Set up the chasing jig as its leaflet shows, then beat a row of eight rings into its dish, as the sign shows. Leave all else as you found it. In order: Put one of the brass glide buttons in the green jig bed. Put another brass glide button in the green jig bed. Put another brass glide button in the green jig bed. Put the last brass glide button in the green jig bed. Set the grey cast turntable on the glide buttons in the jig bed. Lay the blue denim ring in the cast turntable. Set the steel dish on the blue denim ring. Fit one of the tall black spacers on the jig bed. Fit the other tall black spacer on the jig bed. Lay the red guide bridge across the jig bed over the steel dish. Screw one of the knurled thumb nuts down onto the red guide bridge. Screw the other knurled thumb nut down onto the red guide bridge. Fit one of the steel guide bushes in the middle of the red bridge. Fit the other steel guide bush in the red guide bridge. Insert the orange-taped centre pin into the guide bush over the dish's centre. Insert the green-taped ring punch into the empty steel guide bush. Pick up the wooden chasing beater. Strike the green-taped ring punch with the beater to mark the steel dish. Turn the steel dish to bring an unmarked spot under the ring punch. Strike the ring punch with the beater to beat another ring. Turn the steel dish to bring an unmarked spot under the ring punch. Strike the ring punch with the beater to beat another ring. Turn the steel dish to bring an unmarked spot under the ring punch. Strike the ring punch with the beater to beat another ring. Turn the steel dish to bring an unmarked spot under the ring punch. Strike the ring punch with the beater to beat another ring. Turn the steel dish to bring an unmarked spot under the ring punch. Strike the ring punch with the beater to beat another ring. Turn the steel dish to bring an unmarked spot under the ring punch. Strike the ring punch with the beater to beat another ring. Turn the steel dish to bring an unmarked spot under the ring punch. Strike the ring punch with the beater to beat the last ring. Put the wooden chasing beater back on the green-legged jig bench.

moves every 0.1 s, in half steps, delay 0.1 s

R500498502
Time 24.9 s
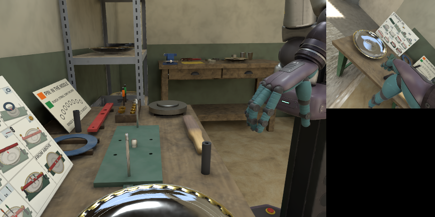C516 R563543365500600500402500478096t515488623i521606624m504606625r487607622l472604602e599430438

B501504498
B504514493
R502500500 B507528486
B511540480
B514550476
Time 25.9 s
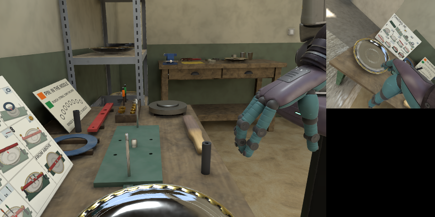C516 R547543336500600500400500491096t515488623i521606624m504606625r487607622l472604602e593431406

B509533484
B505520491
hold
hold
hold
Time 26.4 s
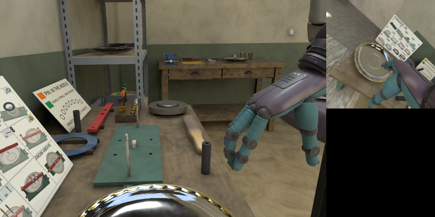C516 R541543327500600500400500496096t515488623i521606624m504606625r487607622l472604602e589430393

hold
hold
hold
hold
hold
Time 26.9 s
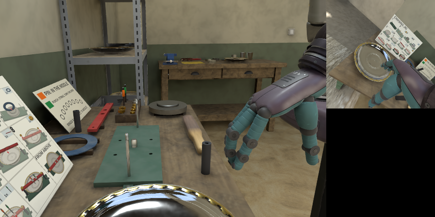C516 R542543327500600500400500496096t515488623i521606624m504606625r487607622l472604602e589431393

hold
Ri499500500m500490500r500497501
Ri497500500m500466493r500476499l501488505
Ri495500500m501445471r501442481l505457504
Ri495500500m502452457r502441455l507438480
Rm501475462r503464451l505451456
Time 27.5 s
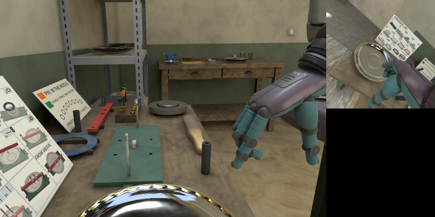C516 R542543327500600500400500496078t515488623i517605624m505558607r488561612l475573609e589430393

Rl503479459
Rm501498493
Rm501499495l500502493
Rr500500498
Rr500500498l500501497
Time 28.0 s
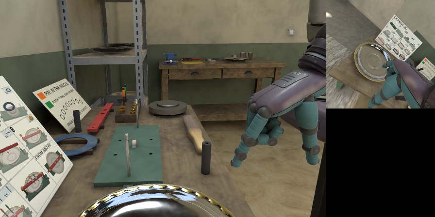C516 R542543327500600500400500496072t515488623i515605624m506543576r490540570l479539562e589430393

Rr500501496
hold
Rr500500498
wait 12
R496498502
R478498504496504502500
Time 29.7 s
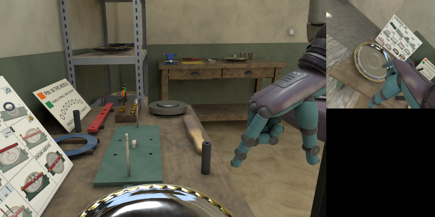C516 R542543327500600500400500496072t515488623i515605624m507543574r490540566l479539560e589430393

R441496511488512503500
R394494523481520508500
R341492543473530510500
R298490575467536515500
R263486620463542519500e447518513
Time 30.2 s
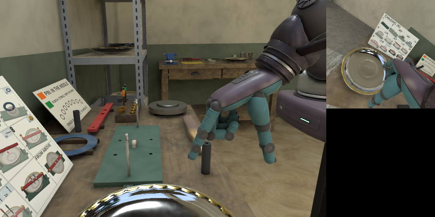C516 R521542331495599489400496509072t515488623i515605624m507543574r490540566l479539560e585432393

R248482676464544521500e441520519
R249480736468546523500e436524527
R272482794474544520500e431528540
R308480823485534517500e430530550
R353478831503518512500e435534560
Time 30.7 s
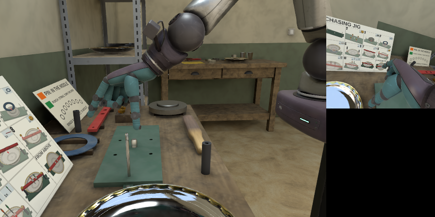C516 R468539374475592471410488541072t515488623i515605624m507543574r490540566l479539560e572436398

R403480827518504504500e437534567
R451490823527498492500e446534577
R497498817529500482500e453534582
R537508802528504474500e463532581
R569512773525506468500e472530573
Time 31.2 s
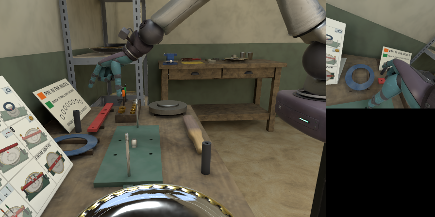C516 R452537444477596484411485542072t515488623i515605624m507543574r490540566l479539560e559443412

R584512732523508466500e479526564
R584510686518508470500
R572506636514508477500
R549502584509506485500
R525500540505504492500
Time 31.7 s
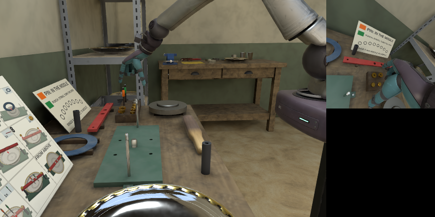C516 R469540488498600499411498546072t515488623i515605624m507543574r490540566l479539560e555448426

hold
R504498502
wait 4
R502498498
hold
hold
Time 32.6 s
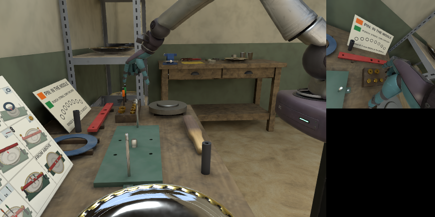C516 R471540491500600500412500547072t515488623i515605624m507543574r490540566l479539560e554449427

R504498500
hold
hold
R502498500
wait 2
R502496500e502508498
Re504512498
Re506516496
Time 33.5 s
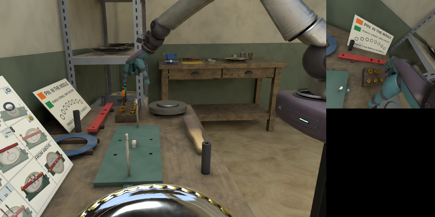C516 R471540491500600500412500547072t515488623i515605624m507543574r490540566l479539560e555449427

Re505520494
Re505524494
Re505528492
Re507530491
Re507534491
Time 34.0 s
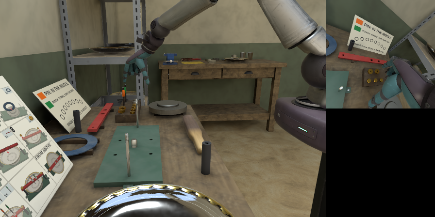C516 R471540491500600500412500547072t515488623i515605624m507543574r490540566l479539560e556453425

Re509538491
Re509540491
Re509542491
Re509542493
Re509544493
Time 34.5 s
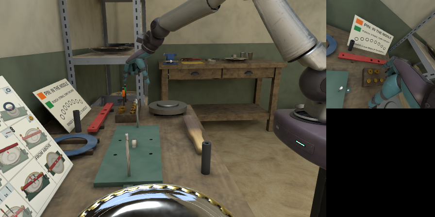C516 R471540491500600500412500547072t515488623i515605624m507543574r490540566l479539560e558461424

Re508546495
Re508546495
Re508546497
Re508546497
Re506548498
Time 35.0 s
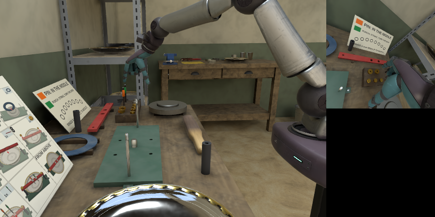C516 R471540491500600500412500547072t515488623i515605624m507543574r490540566l479539560e561470422

Re504548498
Re504548500
Re504548502
R502498500e504550502
Re502544502
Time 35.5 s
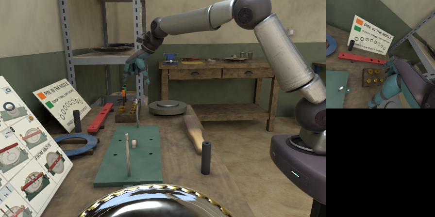C516 R471540491500600500412500547072t515488623i515605624m507543574r490540566l479539560e562481422

Re500538502
Re500530502
hold
R502502500e500518502
R502502500e498514502
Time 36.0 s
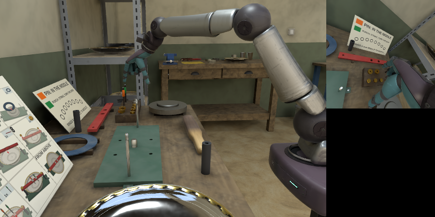C516 R471539491500600500412500547072t515488623i515605624m507543574r490540566l479539560e563488422

hold
hold
hold
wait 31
R498520504500506500500t500503501i500494502
R493544513500514500500t500512501i500483498
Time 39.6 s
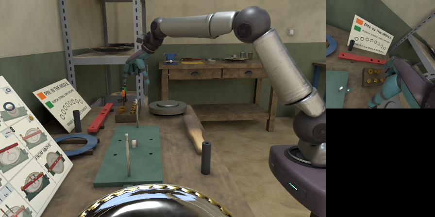C516 R471540491500600500412500547072t515488623i515605624m507543574r490540566l479539560e563490422

R486582521500524500500i500484498
R480608528500532500500t500511500i500489493
R478626530500536500500t500509495i501488484
R480626528500538500500t500511489i501489486
R486606521500532500500t500512483i501490491
